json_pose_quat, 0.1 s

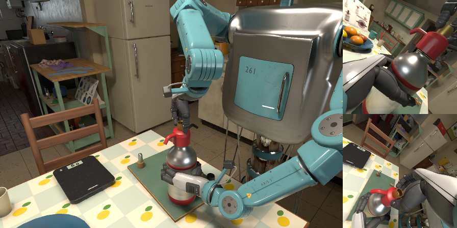R 450 -31 288, 0 0 -100, -34 -94 0, 37, tips 14 21 124, 24 73 125, 7 74 125. L 447 -40 133, -48 -86 -17, -87 48 0, 89, tips 15 7 123, 21 -98 125, 4 -96 126. Base. Camera 814 421 594, -53 -73 -42, -80 59 -2
{"right": {"position": [0.450, -0.031, 0.288], "rotation": [0.002, -0.985, 0.172, 0.000], "gripper": 0.037, "thumb": [0.014, 0.021, 0.124], "index": [0.024, 0.073, 0.125], "middle": [0.007, 0.074, 0.125]}, "left": {"position": [0.447, -0.040, 0.133], "rotation": [0.556, 0.389, -0.658, 0.327], "gripper": 0.089, "thumb": [0.015, 0.007, 0.123], "index": [0.021, -0.098, 0.125], "middle": [0.004, -0.096, 0.126]}, "base": [0.000, 0.000, 0.000]}

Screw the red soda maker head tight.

{"right": {"position": [0.448, -0.033, 0.290], "rotation": [-0.002, -0.998, 0.060, -0.001], "gripper": 0.036, "thumb": [0.014, 0.021, 0.125], "index": [0.024, 0.072, 0.126], "middle": [0.007, 0.073, 0.125]}, "left": {"gripper": 0.074, "thumb": [0.016, -0.026, 0.125], "index": [0.020, -0.075, 0.127], "middle": [0.004, -0.085, 0.126]}}
